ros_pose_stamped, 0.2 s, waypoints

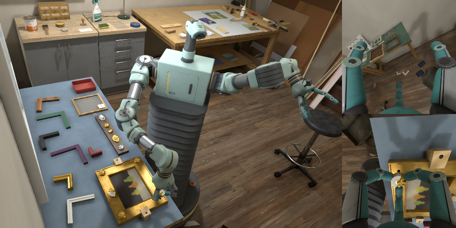R 563 45 55, 0 0 -100, 22 -97 0, 26, tips 0 -22 132, 18 10 132, -17 10 132. L 199 620 441, 61 64 -47, 72 -70 -3, 142, tips 0 82 147, 71 -41 147, -71 -41 147. Base. Camera 1246 133 1053, -78 -11 -62, -24 96 12
right_pose: {position: {x: 0.5634, y: 0.0451, z: 0.0546}, orientation: {x: -0.994, y: -0.112, z: -0.001, w: 0.001}}
right_gripper: {position: 0.0257}
right_thumb: {thumb_x: 0.0000, thumb_y: -0.0216, thumb_z: 0.1322}
right_index: {index_x: 0.0182, index_y: 0.0101, index_z: 0.1321}
right_middle: {middle_x: -0.0175, middle_y: 0.0100, middle_z: 0.1322}
left_pose: {position: {x: 0.1988, y: 0.6201, z: 0.4411}, orientation: {x: -0.792, y: -0.325, z: -0.471, w: 0.213}}
left_gripper: {position: 0.1421}
left_thumb: {thumb_x: 0.0000, thumb_y: 0.0820, thumb_z: 0.1466}
left_index: {index_x: 0.0711, index_y: -0.0410, index_z: 0.1465}
left_middle: {middle_x: -0.0711, middle_y: -0.0410, middle_z: 0.1465}
base: {forward: 0.0000, left: 0.0000, turn_left: 0.000}

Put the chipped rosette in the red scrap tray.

right_pose: {position: {x: 0.5471, y: 0.0277, z: 0.0644}, orientation: {x: -0.992, y: -0.113, z: -0.059, w: 0.016}}
right_gripper: {position: 0.0113}
right_thumb: {thumb_x: 0.0000, thumb_y: -0.0055, thumb_z: 0.1212}
right_index: {index_x: -0.0038, index_y: -0.0018, index_z: 0.1141}
right_middle: {middle_x: 0.0035, middle_y: -0.0020, middle_z: 0.1142}
left_pose: {position: {x: 0.1995, y: 0.6202, z: 0.4410}, orientation: {x: -0.792, y: -0.326, z: -0.471, w: 0.213}}
base: {forward: -0.0012, left: -0.0001, turn_left: 0.001}
